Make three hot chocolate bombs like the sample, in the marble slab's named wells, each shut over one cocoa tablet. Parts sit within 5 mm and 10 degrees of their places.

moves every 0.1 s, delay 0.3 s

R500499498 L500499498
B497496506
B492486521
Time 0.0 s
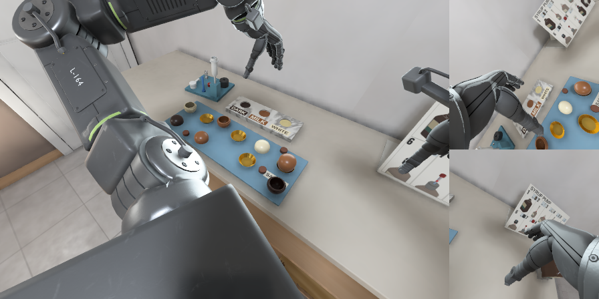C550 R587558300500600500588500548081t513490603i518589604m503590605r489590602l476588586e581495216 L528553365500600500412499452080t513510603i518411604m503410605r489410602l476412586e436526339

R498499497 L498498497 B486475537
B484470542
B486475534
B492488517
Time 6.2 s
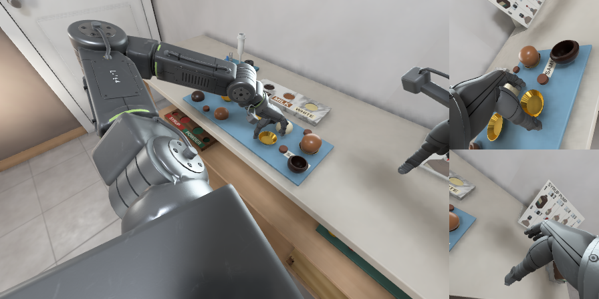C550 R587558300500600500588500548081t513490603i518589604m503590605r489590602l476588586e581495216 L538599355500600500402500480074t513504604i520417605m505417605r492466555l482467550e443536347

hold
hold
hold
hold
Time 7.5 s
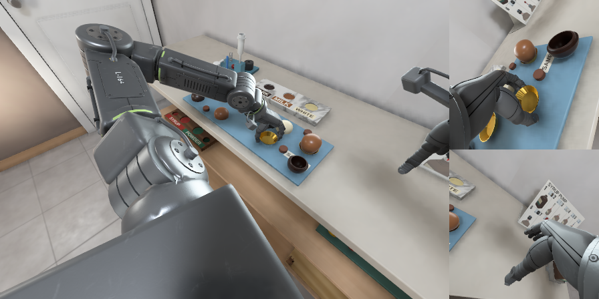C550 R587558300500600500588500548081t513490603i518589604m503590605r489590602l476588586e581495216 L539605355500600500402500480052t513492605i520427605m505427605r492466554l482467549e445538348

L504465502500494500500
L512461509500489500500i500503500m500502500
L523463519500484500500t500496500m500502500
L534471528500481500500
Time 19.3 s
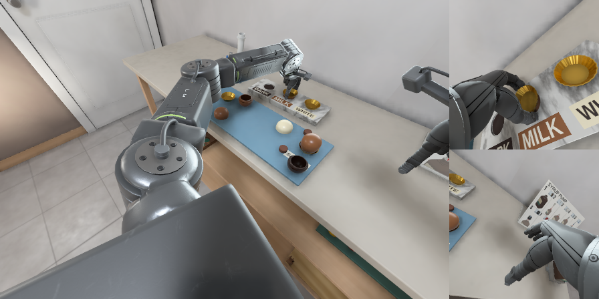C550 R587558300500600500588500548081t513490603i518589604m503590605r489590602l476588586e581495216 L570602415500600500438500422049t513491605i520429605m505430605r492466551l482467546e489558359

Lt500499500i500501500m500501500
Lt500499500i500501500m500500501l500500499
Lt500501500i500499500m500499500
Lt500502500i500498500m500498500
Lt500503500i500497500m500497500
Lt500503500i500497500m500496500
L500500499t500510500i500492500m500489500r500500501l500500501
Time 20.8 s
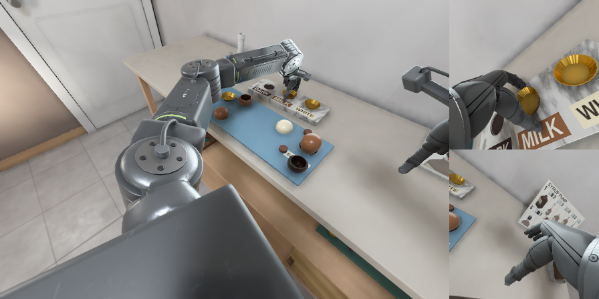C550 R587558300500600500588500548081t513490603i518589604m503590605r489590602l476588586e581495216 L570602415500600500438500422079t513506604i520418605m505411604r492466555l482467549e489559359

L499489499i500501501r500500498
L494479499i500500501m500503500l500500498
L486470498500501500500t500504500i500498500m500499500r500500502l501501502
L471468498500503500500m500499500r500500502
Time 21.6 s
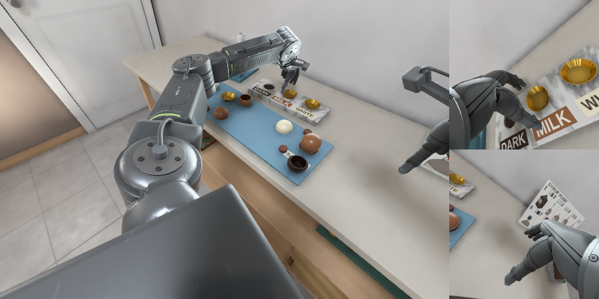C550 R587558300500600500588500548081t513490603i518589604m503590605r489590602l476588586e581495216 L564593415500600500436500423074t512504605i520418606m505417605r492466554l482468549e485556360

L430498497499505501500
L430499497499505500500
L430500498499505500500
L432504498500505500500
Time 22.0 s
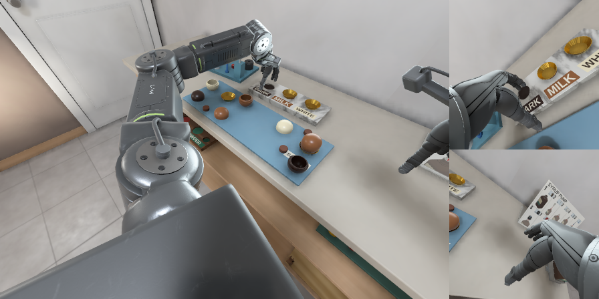C550 R587558300500600500588500548081t513490603i518589604m503590605r489590602l476588586e581495216 L542590414500600501432501427074t512504605i520418606m505417605r492466555l482468550e465553358

L435510498500505500500e459488477
L446517498500504500500e469494481
L463524498499503500500
L479523499
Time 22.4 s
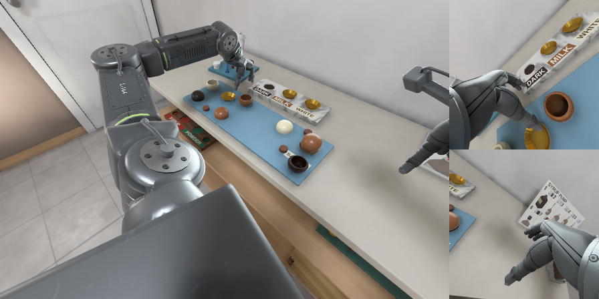C550 R587558300500600500588500548081t513490603i518589604m503590605r489590602l476588586e581495216 L519591414500600501428501431074t513504605i520418606m505417605r492466555l482468550e447547351

L491515499
hold
hold
hold
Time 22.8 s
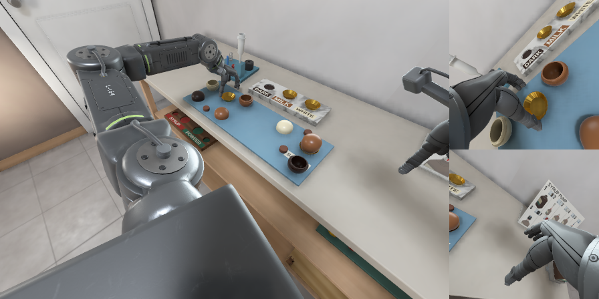C550 R587558300500600500588500548081t513490603i518589604m503590605r489590602l476588586e581495216 L507598414500600500425500434074t513504605i520418606m505417605r492466555l482468550e438546345

hold
L500506497
L501513495
L501515495
L500512497
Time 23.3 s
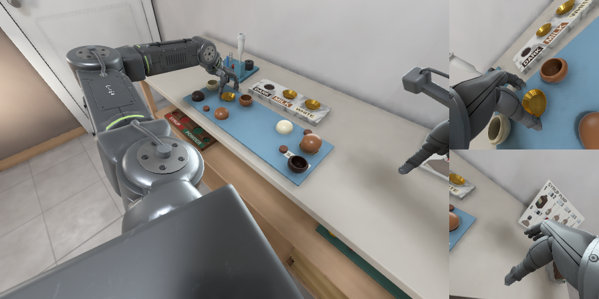C550 R587558300500600500588500548081t513490603i518589604m503590605r489590602l476588586e581495216 L507599414500600500425500434074t513504605i520418606m505417605r492466555l482468550e438546345

L500507498
hold
hold
hold
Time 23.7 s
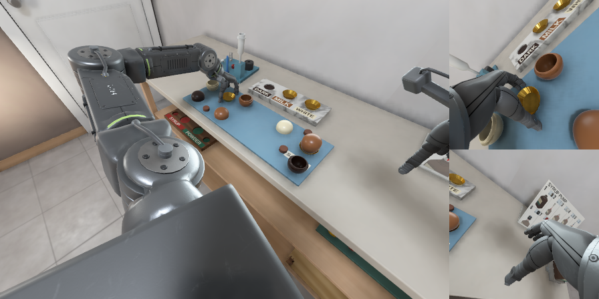C550 R587558300500600500588500548081t513490603i518589604m503590605r489590602l476588586e581495216 L507604413500600500425500434074t513504605i520418606m505417605r492466555l482468550e438546345

Li500502500m500503500
Lt500494500i500508500m500509500
Lt500490500i500511500m500512500
Lt500491499i500509500m500505500
Lt500493499i500504500m500505500
Lt500501500
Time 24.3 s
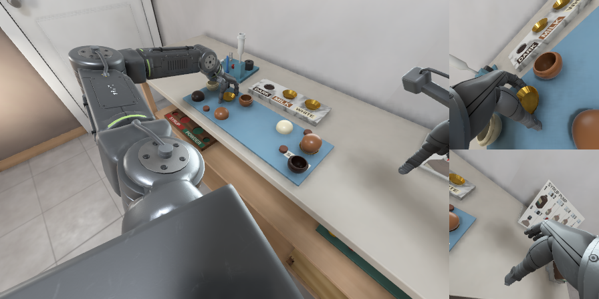C550 R587558300500600500588500548081t513490603i518589604m503590605r489590602l476588586e581495216 L507605413500600500425500434070t513503605i520421606m505421605r492466555l482468550e438546345

L499498499t500499500i500503500m500505500r500500498l500499499
L499491499t500498500i500504500m500505500
L500482499m500502500r500500497l500500498
L505469500t500497500m500503500l500500498
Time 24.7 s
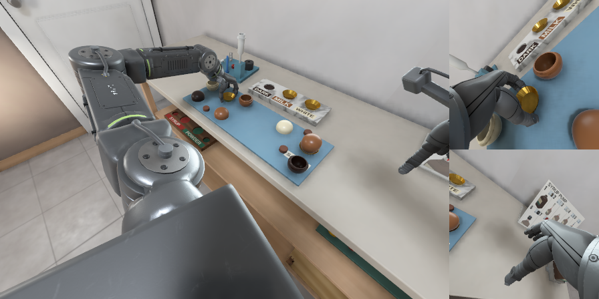C550 R587558300500600500588500548081t513490603i518589604m503590605r489590602l476588586e581495216 L507605413500600500425500434053t513494605i520429606m505429605r492466555l482468550e438546345

L511461503t500496500i500503500
L525461510m500503500r500499499l500499499
L540467516501501500500t500495500r500499499l500499499
L552478521t500496500
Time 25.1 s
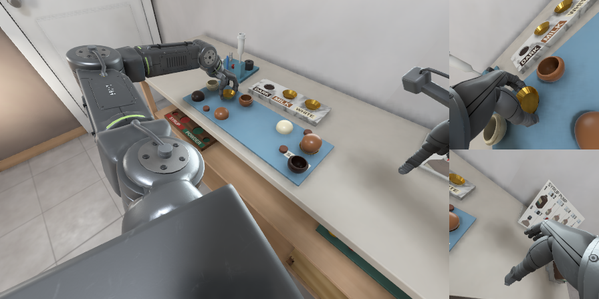C550 R587558300500600500588500548081t513490603i518589604m503590605r489590602l476588586e581495216 L507600413500600500425500434050t513494605i520431606m505432605r492466552l482467548e438546345

L557488523t500497500
L559494524t501498500l500500501
L560498524t501499500i499502500m500501500r500500501
L558500523
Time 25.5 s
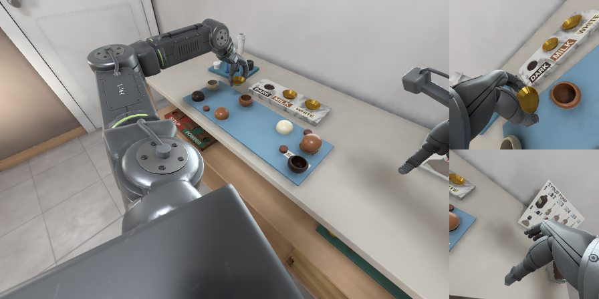C550 R587558300500600500588500548081t513490603i518589604m503590605r489590602l476588586e581495216 L519588418500600500425500434049t512494605i520431606m505433606r492465551l482466546e448548351

L555502522t500499500r500500502l501501501
L545506518
L534509513
L520507507i500501499l500500501
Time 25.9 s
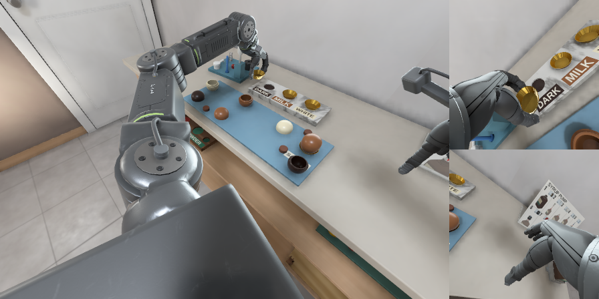C550 R587558300500600500588500548081t513490603i518589604m503590605r489590602l476588586e581495216 L538587427500600499425500434049t513495604i520432606m505433606r492465552l482466547e469553359

hold
Lt499499500r500501501
hold
hold
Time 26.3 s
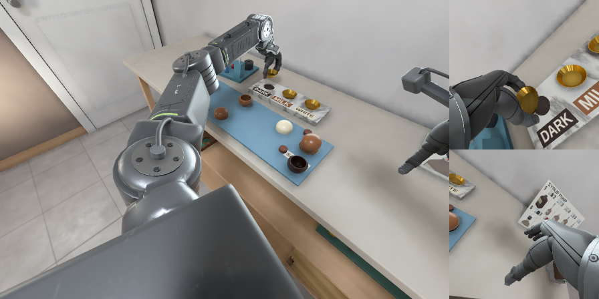C550 R587558300500600500588500548081t513490603i518589604m503590605r489590602l476588586e581495216 L551590432500600500425500434049t513495604i519432605m505433606r492466553l482467548e487554360

L500510499500500500500i501500500
L500521499
L499527499
L499525499
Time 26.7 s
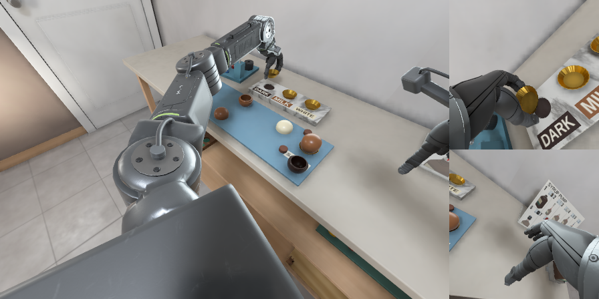C550 R587558300500600500588500548081t513490603i518589604m503590605r489590602l476588586e581495216 L552590433500600500425500434049t512495604i520432605m505433606r492466554l482467549e488554360

L499520498
L499515498500500500500
L499508498
hold
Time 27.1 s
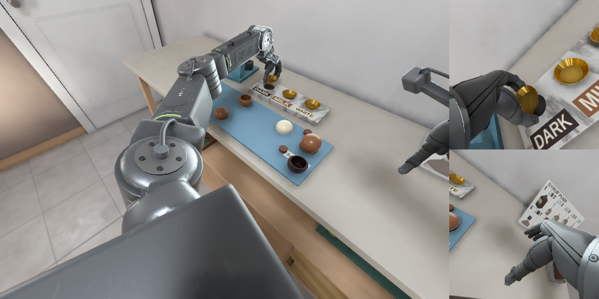C550 R587558300500600500588500548081t513490603i518589604m503590605r489590602l476588586e581495216 L552598433500600500425500434049t512495604i520432605m505434606r492466554l482467549e488557359

hold
hold
hold
Lt500501500i500499500m500499500
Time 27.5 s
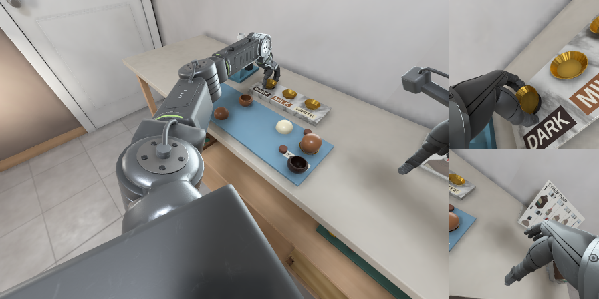C550 R587558300500600500588500548081t513490603i518589604m503590605r489590602l476588586e581495216 L552602433500600500425500434049t512495604i520432605m505434605r492466554l482467549e488559359

Lt500502500i500498500
Lt500503500i500497500m500497500
Lt500503500i500497500m500496500
Lt500506500i500493500m500491500
Lt500510500i500488501m500482500r500500501l500500501
Lt500507500m500481499
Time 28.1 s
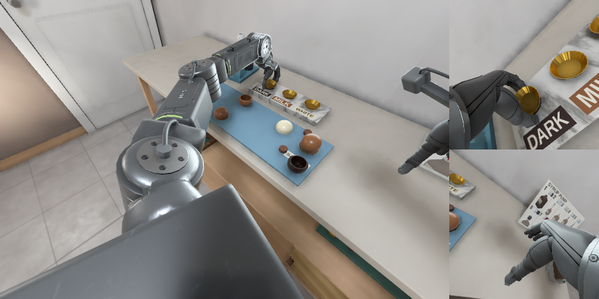C550 R587558300500600500588500548081t513490603i518589604m503590605r489590602l476588586e581495216 L552602433500600500425500434052t512496604i521431605m505433605r492466554l482467549e488559360

Lt501502500m500484499
L500498498i499499500m500495499
L500492498m500504501e503495501
L498485498t500497501m500504501e500492501
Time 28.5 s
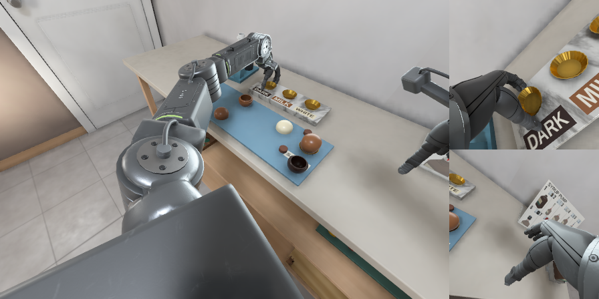C550 R587558300500600500588500548081t513490603i518589604m503590605r489590602l476588586e581495216 L552602433500600500425500434075t512506604i521419606m505417605r492466555l482467550e488559359

L492476498500497500500t500495501i500502500m500504501r500500498l500500498e493488502
L483469498500493500500t500500499i500500499r499500500l500500501
L466470498500488500500t500499500i500499500l501500500
L451476497500484500500t500498500i500501500m500502500r500499499l500500499
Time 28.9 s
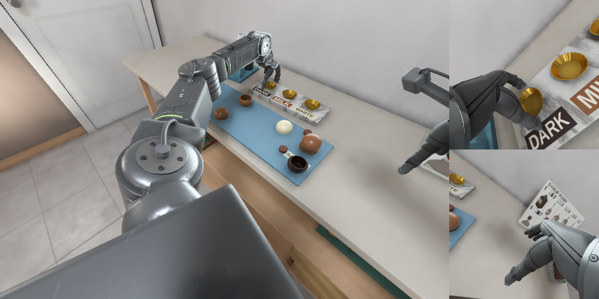C550 R587558300500600500588500548081t513490603i518589604m503590605r489590602l476588586e581495216 L552601433500600500425500434075t513504605i520418606m505415605r492466555l482467550e488558359

L440486497500481500500t500502500i500499500r500500501l500500501
L435493497500480500500l500500501
L434496497500479500500i500499500
L434498497499479500500
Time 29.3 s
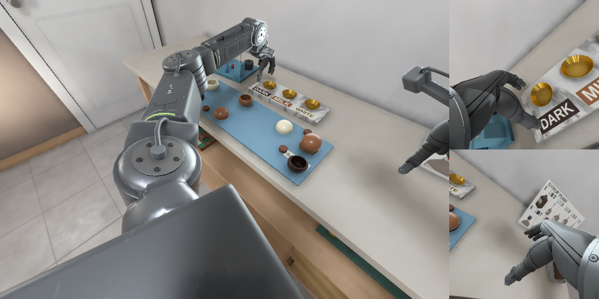C550 R587558300500600500588500548081t513490603i518589604m503590605r489590602l476588586e581495216 L542591433500600500433500426072t513502605i520418606m505416606r491466555l482467549e477553360

L434499497499479500500
L434500497499480500500
L436501498500481500500
L440504498500482500500
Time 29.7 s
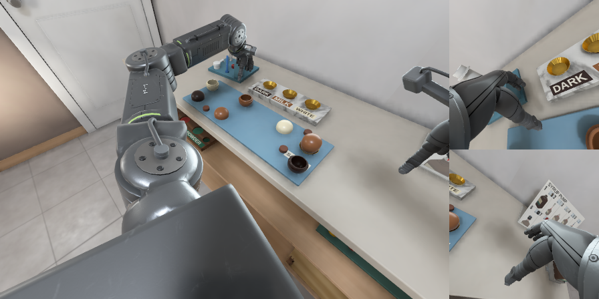C550 R587558300500600500588500548081t513490603i518589604m503590605r489590602l476588586e581495216 L521590432500600500453500412074t513504605i520418605m505418606r491466556l482467550e459551356

L452508498500485500500
L465512498500488501500
L480510498
hold
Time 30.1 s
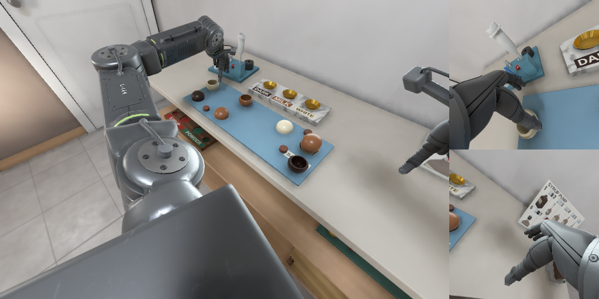C550 R587558300500600500588500548081t513490603i518589604m503590605r489590602l476588586e581495216 L499590432500600500474500403074t513504605i520418606m505418606r491466556l482467550e446547350

hold
hold
hold
L500508498500500499500
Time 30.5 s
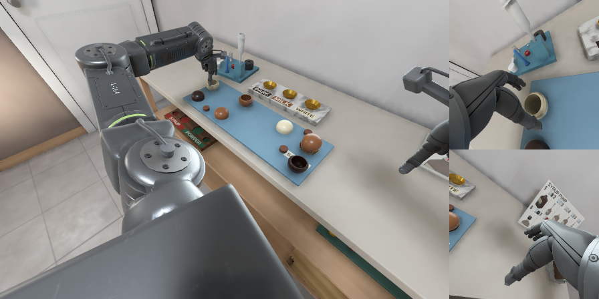C550 R587558300500600500588500548081t513490603i518589604m503590605r489590602l476588586e581495216 L490594431500600500485500401074t513504605i520418606m505418606r491466556l482467550e441546347

L501516498
L500518498
L500515498
L500509499
hold
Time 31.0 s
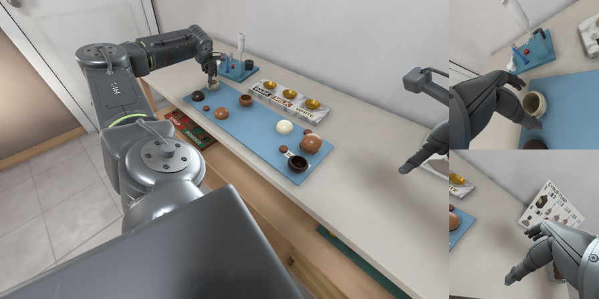C550 R587558300500600500588500548081t513490603i518589604m503590605r489590602l476588586e581495216 L490596431500600500485500401074t513504605i520418606m505418606r491466556l482467550e441546347

hold
hold
hold
Lt500495500i500505500m500505500
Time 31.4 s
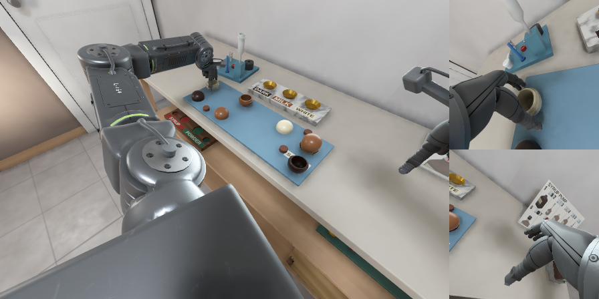C550 R587558300500600500588500548081t513490603i518589604m503590605r489590602l476588586e581495216 L490601431500600500485500401074t513504605i520418606m505418606r491466556l482467550e442546348

Lt500490500i500510500m500511500
Lt500489500i500511500m500511500
Lt500491500i500504500m500505500
Lt500497500i500504500m500504500
Lt500497500
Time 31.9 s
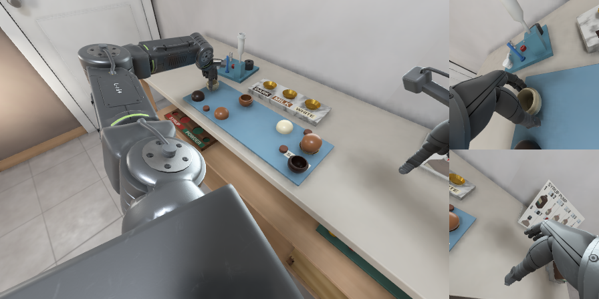C550 R587558300500600500588500548081t513490603i518589604m503590605r489590602l476588586e581495216 L490601431500600500485500401060t513497605i520425606m505425606r491466556l482467550e442546348

Lt500499500i500501500r500500499l500500499
Lt500497500r500500498l500500498
L499494498t500496500i500501500r500500497
L499485498l501500498
L503473497500502500500r500500498l501500498
L511461495500507500500i500502500m500503500r500499498
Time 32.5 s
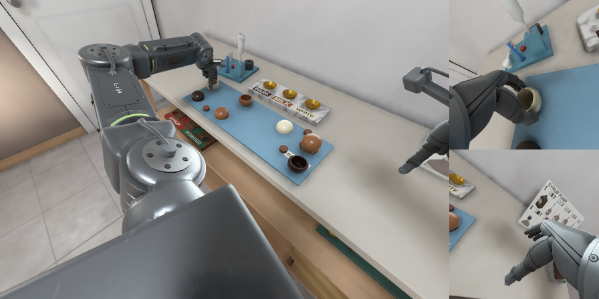C550 R587558300500600500588500548081t513490603i518589604m503590605r489590602l476588586e581495216 L490601431500600500485500401051t513493605i520429606m505429606r491466555l482467549e442546348

L524458490500512500500
L540464485500516500500
L554475480500518500500
L562486477500519500500
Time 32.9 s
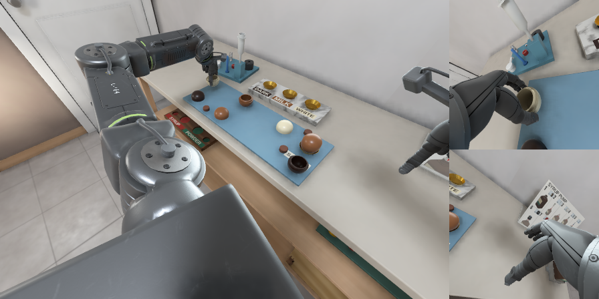C550 R587558300500600500588500548081t513490603i518589604m503590605r489590602l476588586e581495216 L491594431500600500482500402050t513492605i520429606m505429606r492466552l482467547e441545347

L565493476500519499500
L566497475500520499500
L566498476500520499500
L566498475500520500500
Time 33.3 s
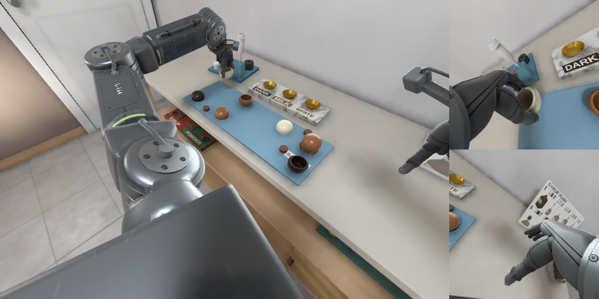C550 R587558300500600500588500548081t513490603i518589604m503590605r489590602l476588586e581495216 L507584425500600500463500407050t513492605i520430606m505430606r492466551l482467547e446547350

L566498475500519500500
L566498475500519500500e540507513
L566498476500520499500e543505511
L566498476501520499500
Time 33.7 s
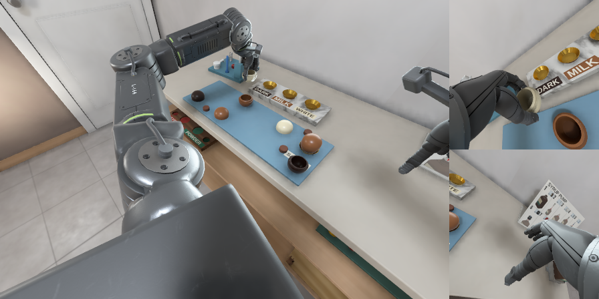C550 R587558300500600500588500548081t513490603i518589604m503590605r489590602l476588586e581495216 L530584418500600500443500418050t513492605i520430606m505430606r492466551l482467547e456550355

L565498475501520499500
L565498475501519499500
L565499475500519499500
L563500476500519500500
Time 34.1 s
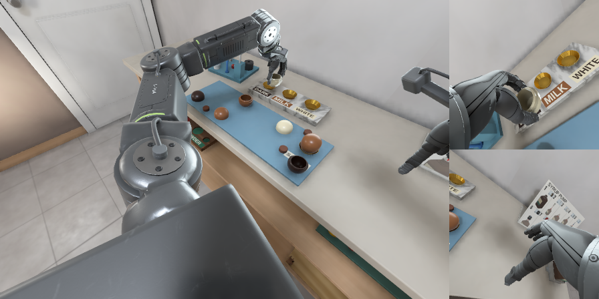C550 R587558300500600500588500548081t513490603i518589604m503590605r489590602l476588586e581495216 L552584410500600499426500433050t513492605i520430606m505430606r492466551l482467547e470552359

L556503479500517500500
L545507483501513500500
L530508487501508499500
hold
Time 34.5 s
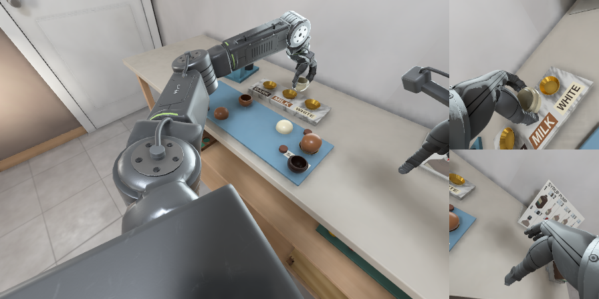C550 R587558300500600500588500548081t513490603i518589604m503590605r489590602l476588586e581495216 L575584402500600499412500452050t513492605i520430606m505430606r492466551l482467547e488554360

L505502496500502499500
hold
L500499499
hold
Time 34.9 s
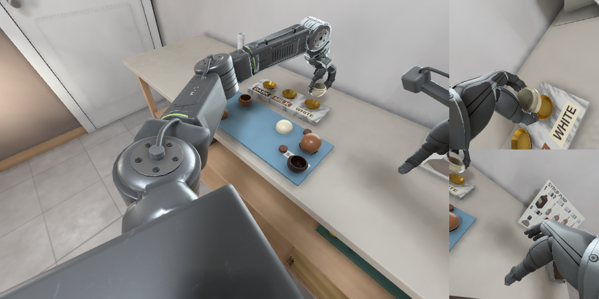C550 R587558300500600500588500548081t513490603i518589604m503590605r489590602l476588586e581495216 L587586398500600500407500463050t513492605i520430606m505430606r492466551l482467547e499555358

hold
L499509498501500500500
L499520498
L498526498
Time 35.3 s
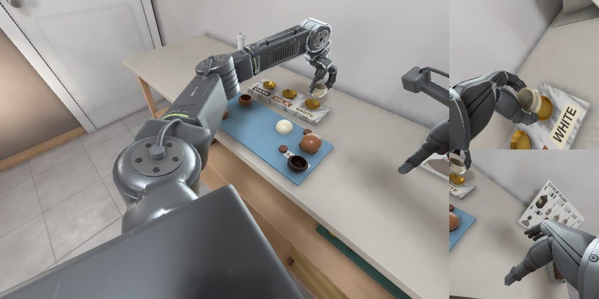C550 R587558300500600500588500548081t513490603i518589604m503590605r489590602l476588586e581495216 L587586398501600499407500464050t513492605i520430606m505430606r492466551l482467547e499555358

L498526499e499508500
L499521499e501505500
L499515499
L499508499
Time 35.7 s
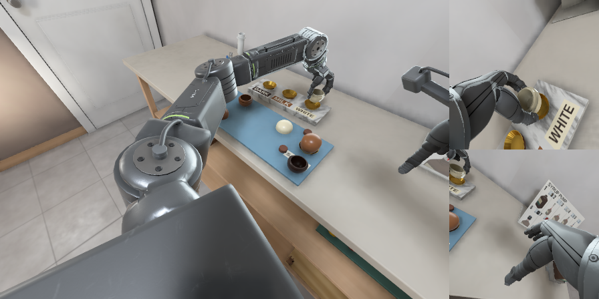C550 R587558300500600500588500548081t513490603i518589604m503590605r489590602l476588586e581495216 L587593398500600500407500464050t513492605i520430606m505430606r492466551l482467547e498558358

hold
hold
L500499498
hold
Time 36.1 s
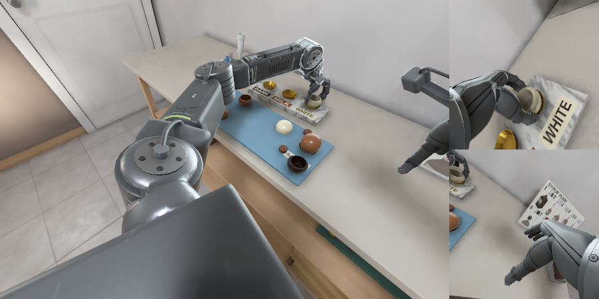C550 R587558300500600500588500548081t513490603i518589604m503590605r489590602l476588586e581495216 L587598398500600500407500464050t513492605i520430606m505430606r492466551l482467547e498559358

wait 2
L499499499m500502499
L499500499t500499500i500501500m500501500
Lt500501500i500499500m500499500
Lt500502500i500498500m500498500
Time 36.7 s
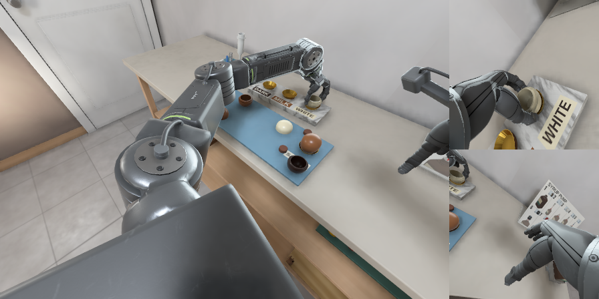C550 R587558300500600500588500548081t513490603i518589604m503590605r489590602l476588586e581495216 L587598398500600500407500464050t513492605i520430606m505430606r492466551l482467547e498559358

Lt500502500i500497500m500498500
L500498498t500503500i500497500m500497500
L500492498t500506500i500494500m500493500r500500501l500500501
L498485498t500507500i500493500m500492500r500500502
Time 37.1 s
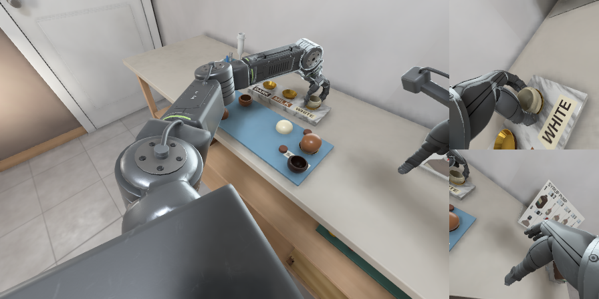C550 R587558300500600500588500548081t513490603i518589604m503590605r489590602l476588586e581495216 L587599398500600500407500464053t513494605i520428606m505428606r492466551l482467547e498559358

L491475499
L480468500r500500502l500500501
L463470502r500500502l500500501
L447477503l500500501
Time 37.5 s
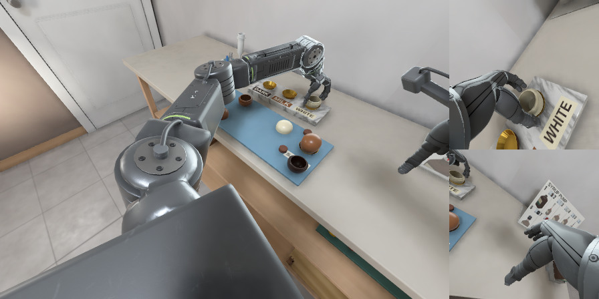C550 R587558300500600500588500548081t513490603i518589604m503590605r489590602l476588586e581495216 L587596398500600500407500464066t513500605i520421606m505421606r492466553l482467548e498559358

L437486504500500501500l500500501
L433493504r500500501l500500501
L432497504
L431499504
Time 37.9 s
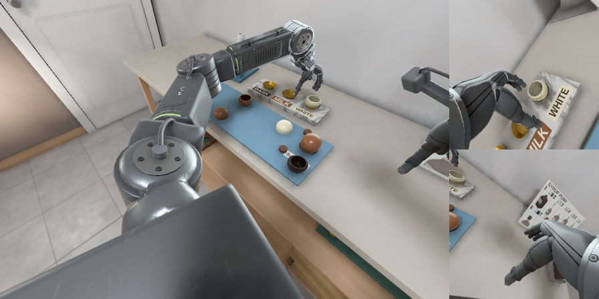C550 R587558300500600500588500548081t513490603i518589604m503590605r489590602l476588586e581495216 L574587399501600500407501463069t513502605i520420606m505420606r492466555l482467549e488556360

L431499505
L431501505
L433505504
L438511504
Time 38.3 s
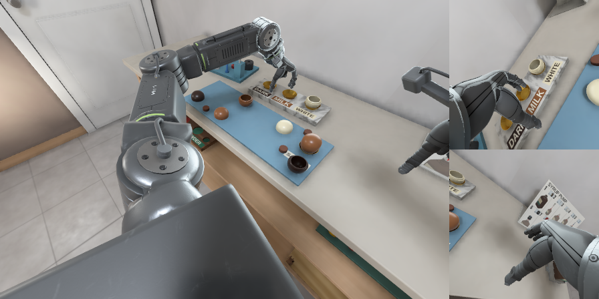C550 R587558300500600500588500548081t513490603i518589604m503590605r489590602l476588586e581495216 L551586401500600501407500463069t513502605i520420606m505420606r492466555l482467550e467553358

L453517503
L469521502
L484517500
hold
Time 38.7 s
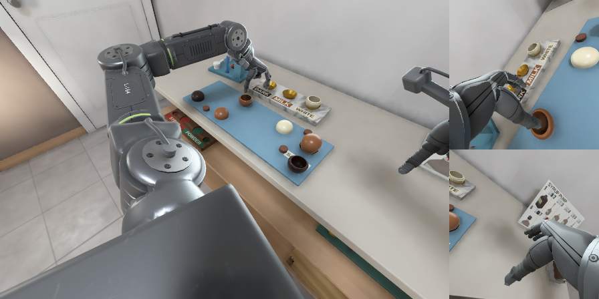C550 R587558300500600500588500548081t513490603i518589604m503590605r489590602l476588586e581495216 L530588402500600501407500464069t513502605i520420606m505420606r492466555l482467550e449548352

hold
hold
L499499499
hold
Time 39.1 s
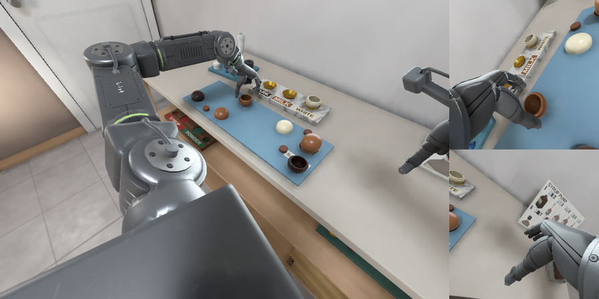C550 R587558300500600500588500548081t513490603i518589604m503590605r489590602l476588586e581495216 L524594403500600500407500464069t513502605i520420606m505420606r492466555l482467550e444546349

L499504499
L499512499
L499518499
L500517499
L500512499
hold
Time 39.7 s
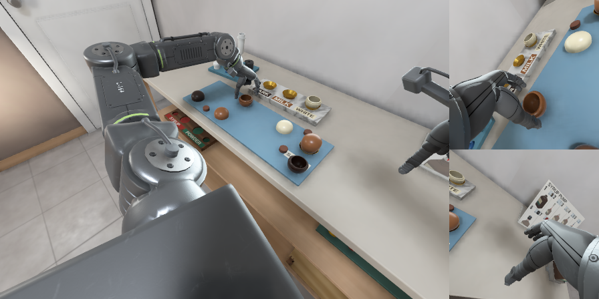C550 R587558300500600500588500548081t513490603i518589604m503590605r489590602l476588586e581495216 L524595403500600500407500464069t513502605i520420606m505420606r492466555l482467550e444546349

hold
hold
hold
Lt500496500i500504500m500505500
